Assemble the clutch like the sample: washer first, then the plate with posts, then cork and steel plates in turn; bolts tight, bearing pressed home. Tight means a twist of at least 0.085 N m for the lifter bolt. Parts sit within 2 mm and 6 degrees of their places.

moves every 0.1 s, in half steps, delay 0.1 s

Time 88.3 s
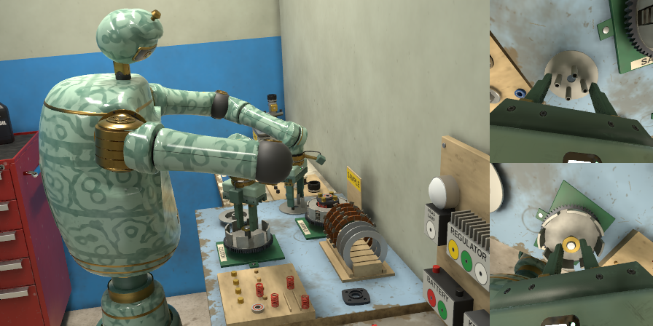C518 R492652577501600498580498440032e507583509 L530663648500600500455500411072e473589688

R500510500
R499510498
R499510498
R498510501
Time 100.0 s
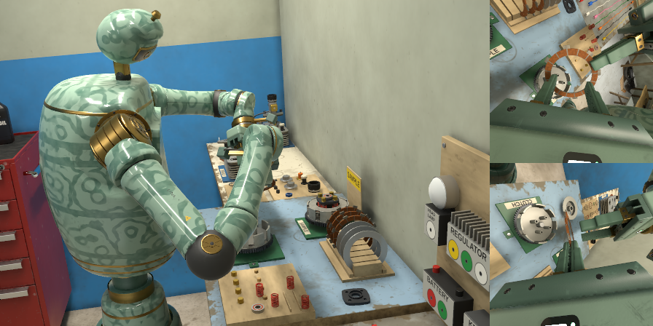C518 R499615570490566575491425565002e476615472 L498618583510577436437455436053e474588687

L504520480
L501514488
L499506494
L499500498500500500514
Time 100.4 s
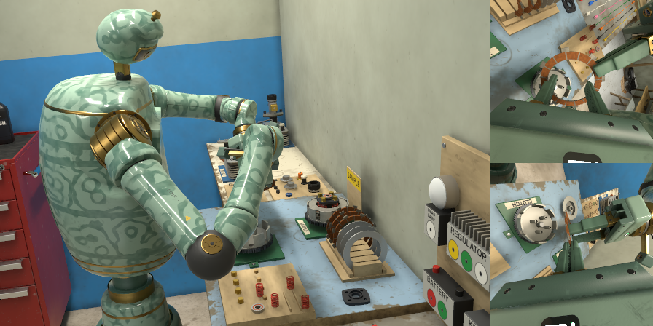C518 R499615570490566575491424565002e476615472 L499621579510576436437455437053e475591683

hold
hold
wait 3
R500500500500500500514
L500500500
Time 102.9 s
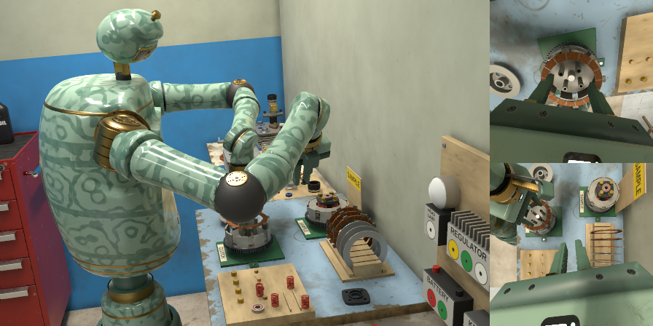C518 R529614555493589544597495525016e493586474 L492646579501600500475500403064e491575649

R562522494469592528500
R563524496469594524500 L498498501
R563528496469596519500e527478556
R564534495469598515500e525482559
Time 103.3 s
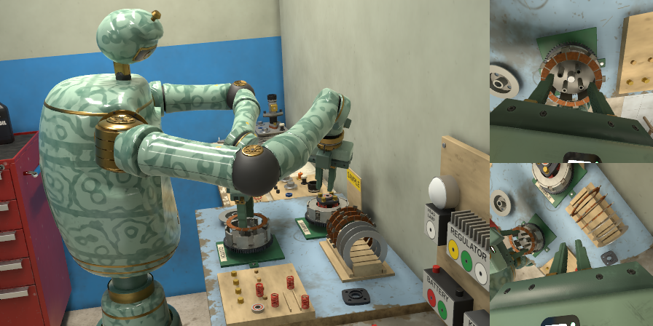C518 R541618553496596528592514464016e500577483 L492647579500600500475501403064e492576649

R561544497471596510500
R558554496473592504500
R546556498480574501500
R529550499488546499500
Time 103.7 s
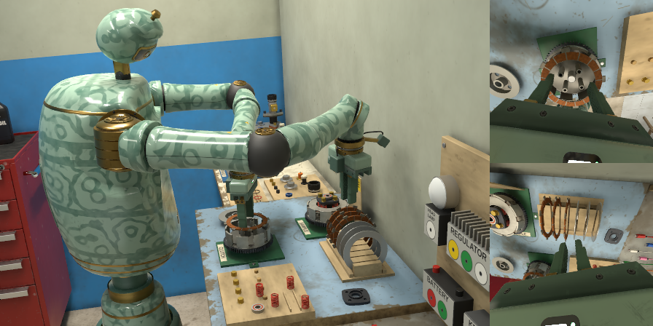C518 R557628551499600504535504406016e506574498 L492647579500600500475500403064e491575649

R513540500495524498500
R503528501
R498516501499502498500
hold
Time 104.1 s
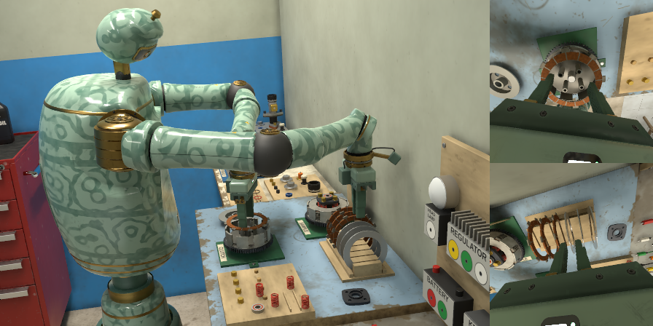C518 R561636550500600499513499401016e507577503 L492647579501600500475500403064e491575649

hold
hold
hold
hold
R498500501 L499502498
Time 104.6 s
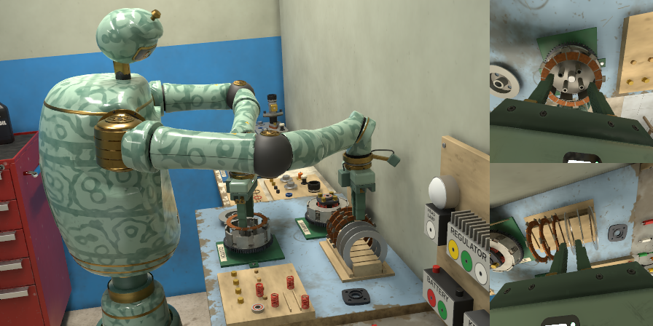C518 R561637550500600498512498401016e507577503 L492647579500600500475500403064e491575649

R496504502 L499504498
R497506504 L498506501501500497500
R497508504500498500500 L498508501
R496508502 L497510499501498497500
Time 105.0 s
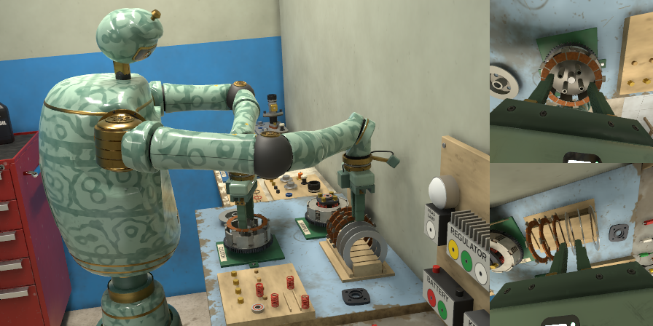C518 R561638551500600498512498401016e507578503 L492648579502600501475501403064e491576649

R496508502 L499510498
R497508499 L500508500
R499508498 L500508500
R500508500 L500508500
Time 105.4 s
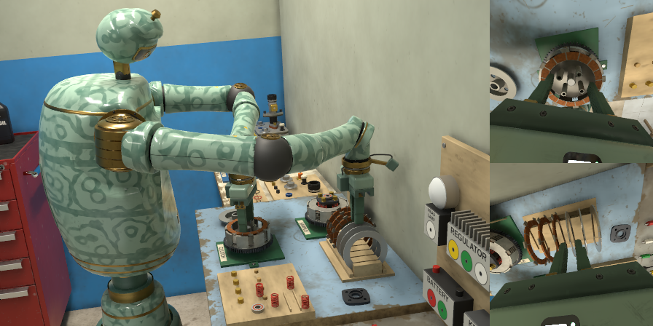C518 R560640551500600498513498401016e507579503 L492650579502600501476501403064e491577648

R498506501 L497508499
R498504501 L498510501
L498510501e498516501
R500500500500500500484 L500510500
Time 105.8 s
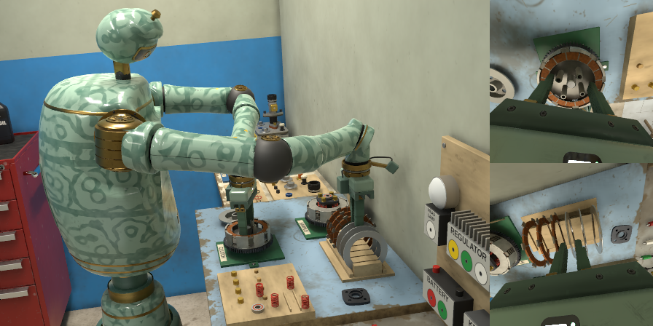C518 R560642551500600498513498401016e507580503 L492652579502600501476501403064e491579648

L500508500
L497508499
L497510499
L500510500
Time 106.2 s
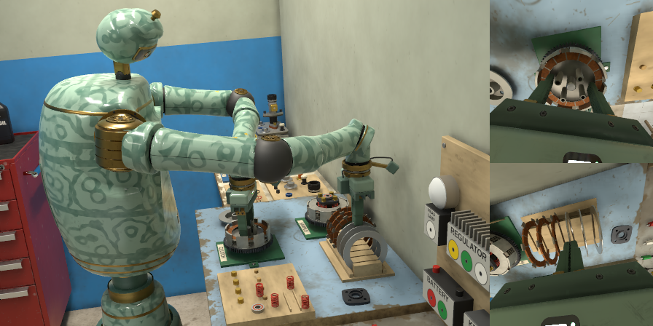C518 R560642551500600498513498401001e507580504 L492655579502600501476501403064e491581648

L500506500
L498504501
hold
hold
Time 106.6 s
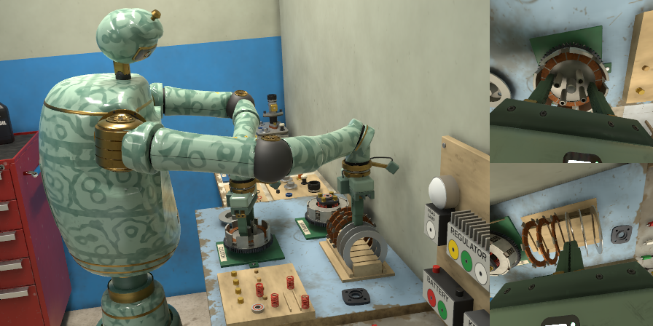C518 R560642551500600498513498401001e507580504 L492656579502600501476501403064e491583648

L500500500500500500490
L500500500500500500490
hold
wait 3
R498480501 L498484501
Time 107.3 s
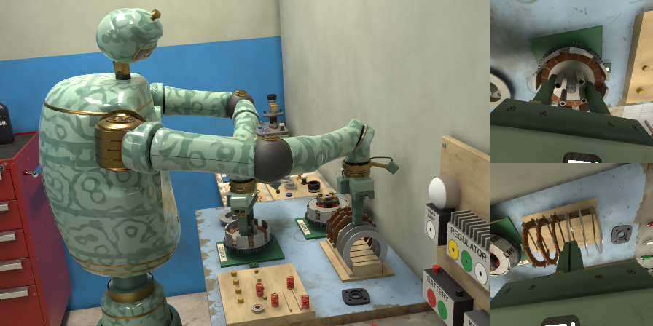C518 R560642551500600498513498401001e507580504 L492656579502600501476501403055e491583648

R497456499 L500466500
R493426499500496500500 L500446500499502498503
R481404498500490500500 L498430501496504497500
R456406493500478500500 L504418505480510496500
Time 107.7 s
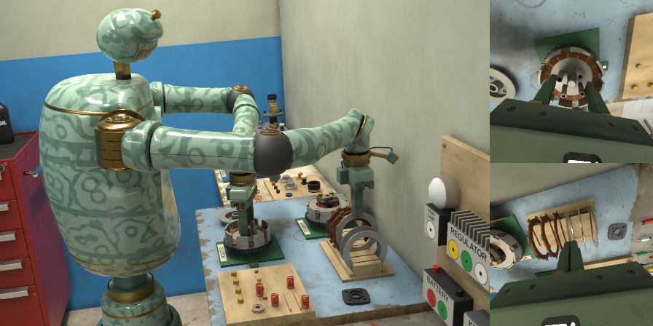C518 R560636551500600498514498401001e507575502 L492651579502600501476501403054e491578649

R435422490500468500500 L511414508464520495488
R436448491500468500500 L513418514453528490500e465522611
R445470493501468502500 L515422517448532485500e452544615
R449486501508452503500 L517428516449530483500
